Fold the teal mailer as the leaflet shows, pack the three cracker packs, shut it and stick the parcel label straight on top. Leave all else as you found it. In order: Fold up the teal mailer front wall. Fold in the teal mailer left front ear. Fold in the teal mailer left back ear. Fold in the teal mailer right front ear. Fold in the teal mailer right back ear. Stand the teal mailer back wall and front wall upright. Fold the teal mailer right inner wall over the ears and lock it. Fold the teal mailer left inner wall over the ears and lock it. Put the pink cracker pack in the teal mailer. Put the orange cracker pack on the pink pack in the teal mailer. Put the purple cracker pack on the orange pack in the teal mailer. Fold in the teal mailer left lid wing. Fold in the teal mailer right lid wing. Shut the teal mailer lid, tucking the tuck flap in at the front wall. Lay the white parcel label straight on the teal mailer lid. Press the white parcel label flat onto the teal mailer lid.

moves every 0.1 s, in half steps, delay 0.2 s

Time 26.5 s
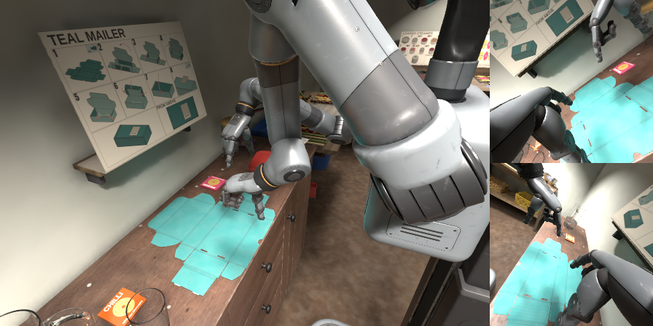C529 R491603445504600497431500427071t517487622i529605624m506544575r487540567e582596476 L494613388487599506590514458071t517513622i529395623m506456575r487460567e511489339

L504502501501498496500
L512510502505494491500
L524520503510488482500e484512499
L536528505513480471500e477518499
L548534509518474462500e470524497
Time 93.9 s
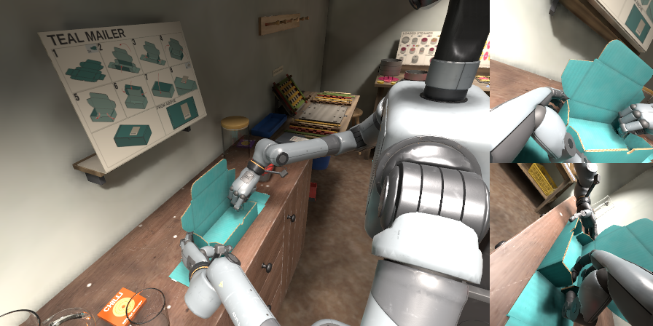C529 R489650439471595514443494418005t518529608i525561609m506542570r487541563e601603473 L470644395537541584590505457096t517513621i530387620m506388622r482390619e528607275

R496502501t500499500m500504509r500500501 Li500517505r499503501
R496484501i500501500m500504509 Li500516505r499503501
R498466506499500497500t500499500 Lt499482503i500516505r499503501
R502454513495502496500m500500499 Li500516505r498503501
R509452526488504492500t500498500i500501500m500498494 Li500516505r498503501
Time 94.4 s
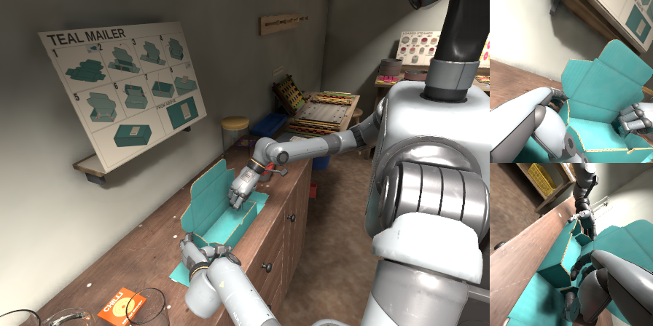C529 R489648439471595514442494418011t518527607i526565608m506545580r487540567e601602474 L470644395537540584591505458096t518514621i530388620m506388622r482390619e528608275

R516454543481506488500m500498494 Li500516505r498503501
R506464546480506490500t500499500m500499495 L499502502i501516505r498503501
R489478541487504494500 Li501516505r498503501
R475490532495502496500m500500499 Lt498482503i501516505r498503501
R469498524 Li501516505r498503501
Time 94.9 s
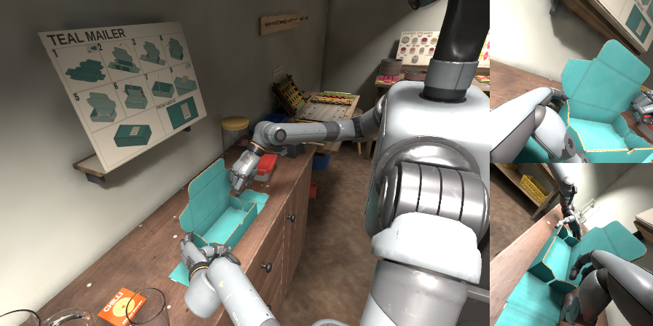C529 R491636447478597504439489422013t517526607i526566608m506544576r487540567e602596479 L470644395537541584591505458096t518514621i530388620m506389622r482390619e528608275

R474500515498502499500 Li501516505r498503501
R487500507 L503502499t496482503i501516505m500510502r498503501
Li501516505r498503501
Ri500501500 Lt495483503i501517505r498503501
R510500495 Li501517506r498503501
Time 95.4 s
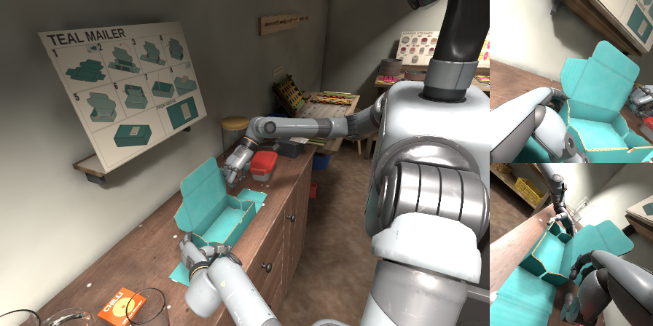C529 R486635452479598501438488423013t517526607i526566608m506544575r487540567e597595479 L470644395536540584591505459096t519514621i530388619m506389622r482390619e529608275

R528500490t500499500 Li501516505r498503501
R543498489497502501500t500498500i500501500 Li501516505r498503501
R549496490493504502500t500499500 Li501516505r498503501
R548494494488506505500t500497500i500503500 Lt497483503i501515505r498503501
R544490501486508506500t500499500i500501500 Li502515505r498503501
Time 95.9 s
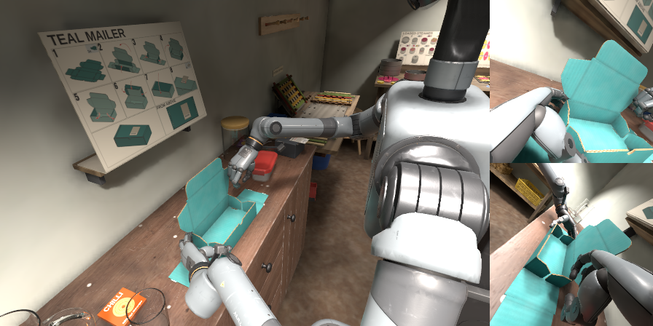C529 R491634451479598500437487423014t517525607i526568609m506544575r487540567e603594480 L470644395536540584591505459096t517514621i530388620m506389622r482390619e529608275

R539488508483510507500t500495500i501505500 L502504501i502515505r498503501
R537486510483512507500t500498500i500501500 Li502515505r498503501
R534486511483512507500t500495500i501505500 Lt498484503i502515505r498503501
R531488510483510507500t500498500i500501500 Li502515505r498503501
R527490508483508507500t500496500i500505500 Li502515505r498502501
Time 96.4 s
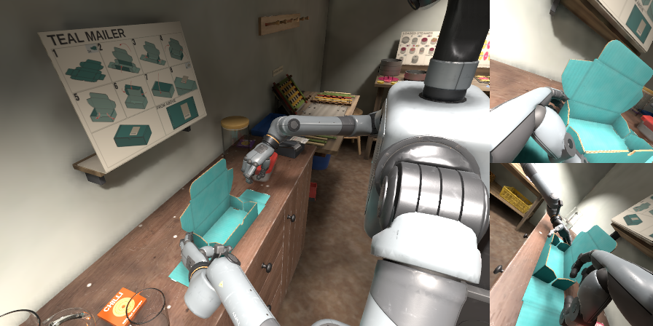C529 R502632451473596491433474430019t517522607i526571609m506544575r487540567e619593478 L470644395537540584591505458096t517514620i530388620m506389622r482391620e528608275

R523492507487508507500t500497500 Lt498485503i502515505r498502501
R515494505492504504500 Li502515505r497503501
Li502514505r497503501
Lt498486503i502514505r497503501
R498502499 Li502514504m500509502r497503501
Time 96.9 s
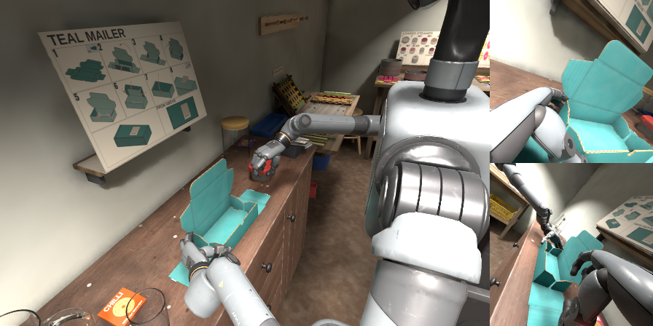C529 R509628453465592480430460441027t517517607i527576609m506544575r487540567e630593474 L470644395537540584590505458096t517515620i530388620m506389622r482390620e528607275

Li502514504r497503501
Li502513504m500508502r497503501
Li502512504r497503501
R501498496 Lt499485503i502513504r497503501
R504496495 Li502513504r497503501
Li502513504r497503501
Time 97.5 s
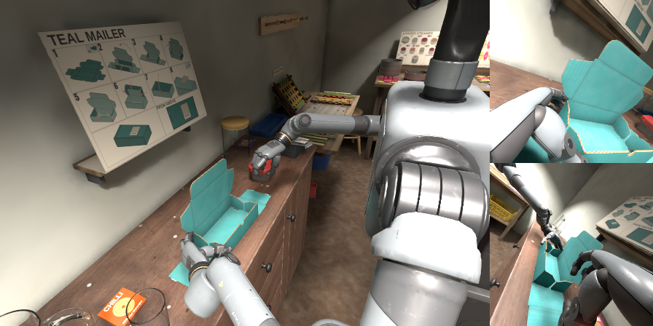C529 R509628453465592480430460441027t517516607i527577609m506544575r487540567e630593474 L470644395537540584590505458096t517515620i530389620m506390623r482391620e528607275

Li502513504m500509501r497503501
Li502513504r497503501
Li502513504r497503501
Ri500500501 Li503513504r497503501
Rt500497505i500504507m500500506r500500502 Li503513504r496503501
Rt500489513i501514514m500508527r500500518 Li503513504r496503501
Rt500479515i502524514m500535545r500514542 Li503513504r496503501
Rt500475509i502523507m500559541r497546552 Li503513504r496503501
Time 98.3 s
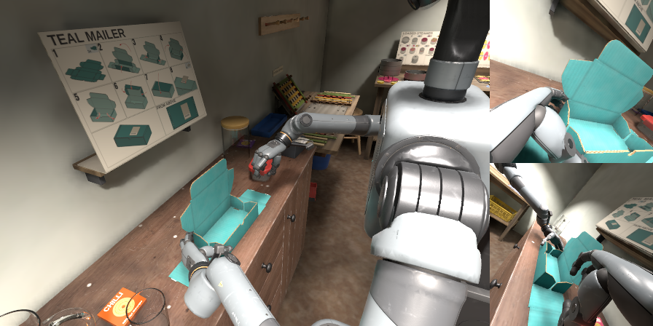C529 R510628452465592480430460441030t517515610i527580614m506543579r487540568e630592474 L470644395537541584590505457096t517515620i530389620m506390623r482391620e528607275

Rt500483502m500554522r495560536 Li503513504r496503501
Rm500531504r496548513 Li503513504r496503501
Rt500497499m500512499 Li503513504r496503501
Ri500501500r499513498 Li503513504r496503501
Rt500498500 Lt499484503i503514504r496503501
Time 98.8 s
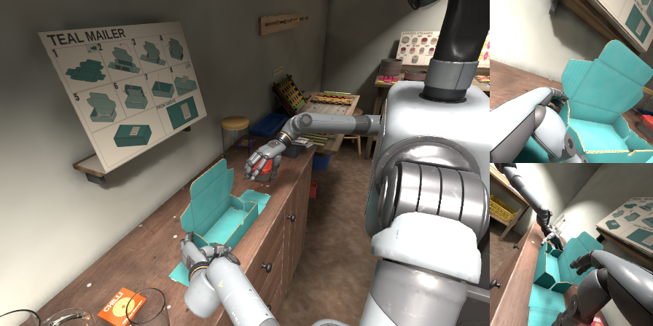C529 R510628452465592480430460441096t517489622i529605624m506604625r483598623e630592474 L470644395537541583590505457096t517515620i530389620m506390623r482391620e528607275

Li503514505r496503501
Li503515505m500510502r496503501
Rt500502500i500499500m500499500r500499499 L501502498t499484503i503515505r496503501
R501502503497502501500 L505502491i503515505r496503501
R503502503t500504501i500497501m500496500r500496500 L507502483t499485503i503515505r496503501
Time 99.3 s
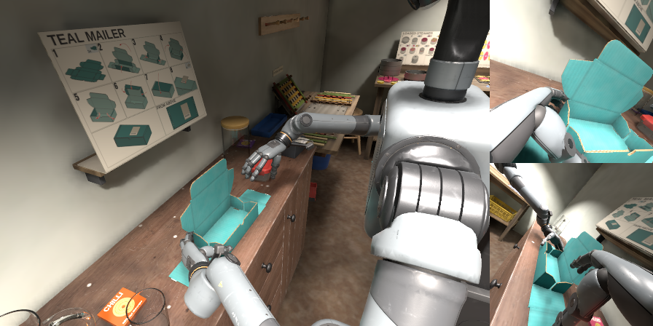C529 R510628452465592480430460441096t517487622i529606623m506607624r482607621e630592474 L470644395537541583590505457096t517514621i530388620m506389623r482391620e528607275

R505502504497502501500m500497500 L511502472t499486503i503515505m500510502r496503501
R505502506497502503500t500505502i500496501m500496500r500496500 L514502469t499487502i503514504m500509501r496503501
R505504506497502503500i500496501m500499500r500497500 L510502474i503514504r495503501
R506506506497502501500t500500501i500498500m500499500 L508502482t499488502i503513504m500508501r495503501
R506506506497504503500t500502500i500497500m500495500r500496500 Lt498487503i503514505m500509502r495503501
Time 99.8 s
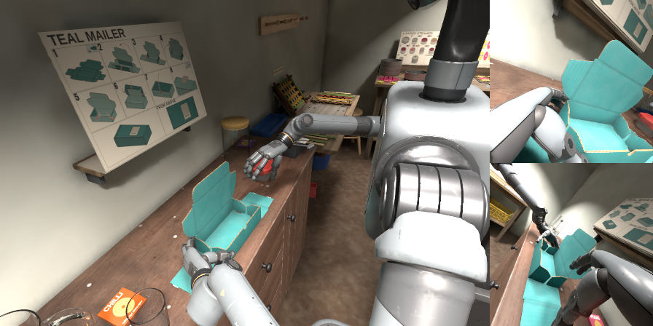C529 R511628453463590478429457443093t517492623i529601625m506603624r482602621e632593472 L473644390537541584590505458096t517514621i530388620m506389623r482390620e530605271

R505504506t500505501i500497500m500497500r501494500 Lt498485503i503516505m500510502r495504501
R505504504497502503500t500499500i500499500m500499500r500499500 Lt498484503i503516505r495504501
R506504506497502503500t500502500i500495500m500496500r500496500 Li503515504r495503501
R506506506497504503500t500506499m500495500r500496500 Lt499484503i504514504r495502500
R506506506t500509499m500495500 Li504514504r495502500
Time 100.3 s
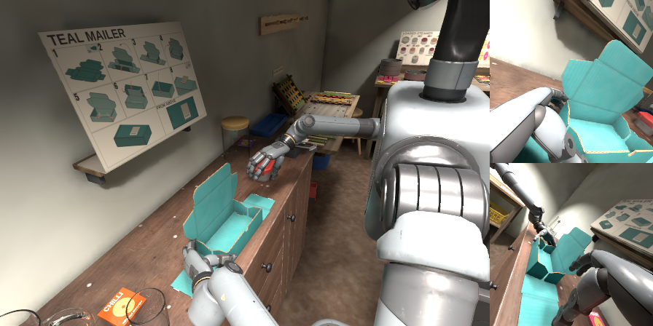C529 R512630455460589476429454446087t517495624i528598625m506599624r483597621e634594470 L473644388537541584590505458096t517515620i530389620m506390623r482391620e532604270

R505504506497502503500t500502499i500496500m500495500r500495500 Li504514504r495502500
R505504506497502503500t500504500i500496500m500495500r500495500 Lt499483503i504515504r495501500
R506506506497504503500t500504500i500496500m500495500r500495500 Li504515504r495501500
R506506506t500506500i500496500m500495500r500495500 Li504515505m500510502r494501500
R505504506497502503500t500505500i500496500m500495500r500496500 Lt499482504i504515505r494501500
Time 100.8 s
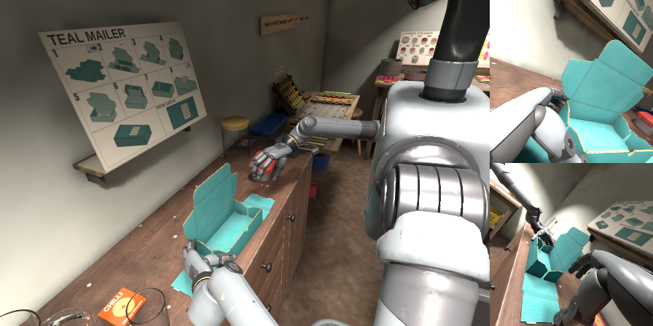C529 R514631456457587475429451449073t517501623i528591625m506592624r484590621e637596467 L473644388537541583590505457096t517515620i530389620m506390623r482391619e532604270

R505504504497502503500t500505500i500496500m500495500r500495500 Lt499482503i504516505r494501500
R507506504497502503500t500505500i500496500m500495500r500496500 Li504516505r494501500
R506504506497504503500t500505500i500495500m500495500r500495500 Lt499483503i504515504r494501500
R506504508t500504500i500495500m500495500r500496500 Lt499484503i504515504r494501500
R505506506497502501500t500504500i500495500m500495500r500495500 Li504515505r494501500
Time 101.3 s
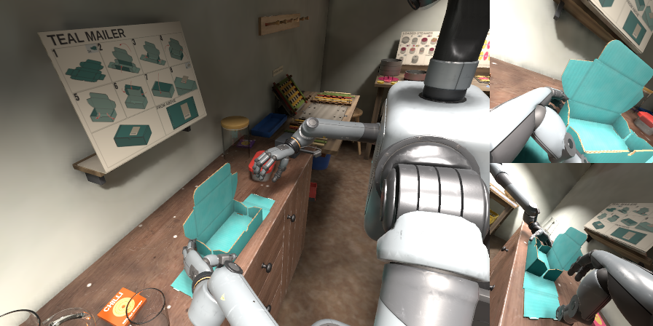C529 R515632458454585474430447453057t517510623i527584625m506584624r484583621e639598464 L473644388537541583590505457096t517514621i530389620m506390623r482390619e532604270

R505506506497502503500t500504500i500495500m500495500r500496500 Li504514505r494501500
R506504506497502503500t500504500i500495500m500495500r500495500 Li504514505r494500500
R506504506497504503500t500504500i500495500m500495500r500496500 Lt499485503i504515505r494500500
R505504506497504503500t500504500i499495500m500495500r500495500 Lt499486502i504515504m500509501r494500500
R505506506497502503500t499504500i500495500m500496500r500496500 Li505514504r494501500
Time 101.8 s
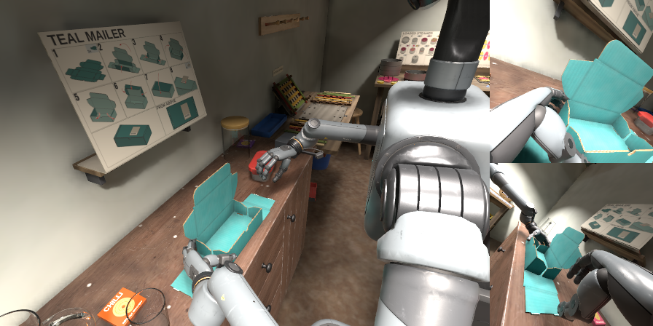C529 R517633459451583473430444456045t517516623i526577625m506577624r485577621e640599462 L473644388537541583590505457096t517514621i530388620m506389623r482390619e532604270

R506506506497502503500t499504500i499495500m500495500r500495500 Lt499487502i505514504r494501500
R506506506t500504500i500496500 Lt499486503i505515505r494501500
R506504506497502501500t500504500i500495500m500495500r500495500 Lt499484503i504516505m500511502r494501500
R505504506497504503500t500504500 Li504516505r494501500
R505504504497504503500t500504500i499495500m500495500r500495500 Li504516505r493501500
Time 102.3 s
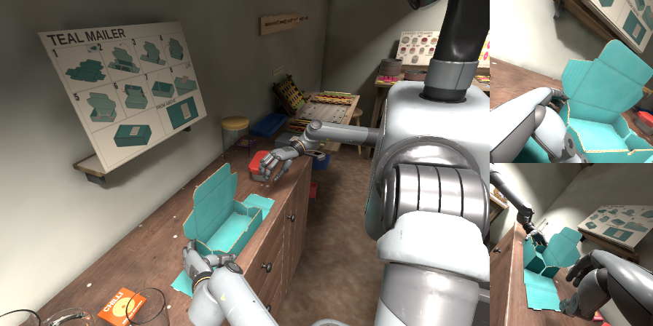C529 R519634461448581472430441459031t517522624i526569625m506569624r485569621e642601459 L473644388537541583590505457096t517514621i530388620m506389623r482389618e532604270

R505506504497502503500t500504500m500496500r500496500 L499502497503500497500i505516505m500510502r493501500
R506506506497502503500t500505500i499495500m500495500r500495500 L499502497508500496500i505515505r493501500
R506506506497502503500t500505500m500496500 L497500497508500496500t499484503i505515505r493501500
R505506506497502503500t500505500i500495500m500496500r500496500 L497500497508500494500i505515505r493500500
R503510505497502503500t500505500m500497500 L497498497510500495500i505515504r493500500
